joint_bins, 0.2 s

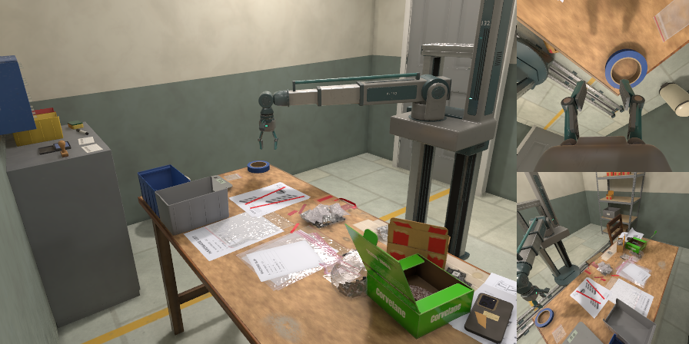R joints 33 89 165 113 0 -89 101, 666 -404 128, 0 1 -100, 72 -70 0, 56. Torso joints 641. Base. Camera 1582 1102 713, -46 -81 -38, -86 51 -5

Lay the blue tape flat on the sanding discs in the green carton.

132 122 130 131 127 135 142 149 128 128 128 128
